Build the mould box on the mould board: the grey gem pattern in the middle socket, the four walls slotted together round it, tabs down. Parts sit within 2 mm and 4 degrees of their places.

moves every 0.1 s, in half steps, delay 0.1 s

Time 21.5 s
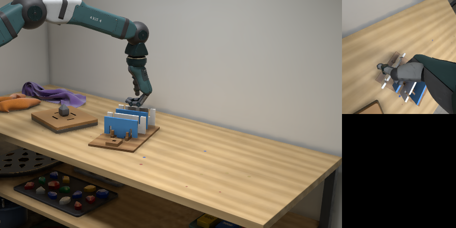C518 R467625681445580525572560466000t575538609i520540614m505543614e401546625

Rt476524500
hold
Rt493510496
hold
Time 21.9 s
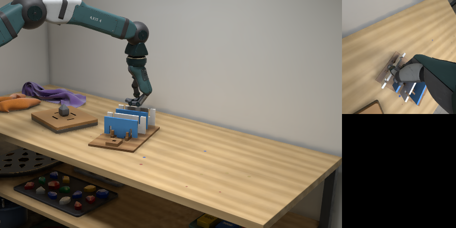C518 R467625681445580525572560466000t553559610i520543618m505541612e401546625

hold
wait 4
R502512500t500499501
R502524500
R502530500
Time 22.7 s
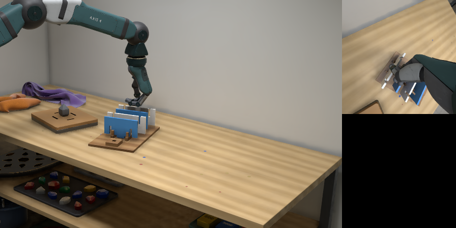C518 R467626681445580525572560466000t551562608i520543618m505541612e401546625

R500526500
R502518502
R501510504
R501506504
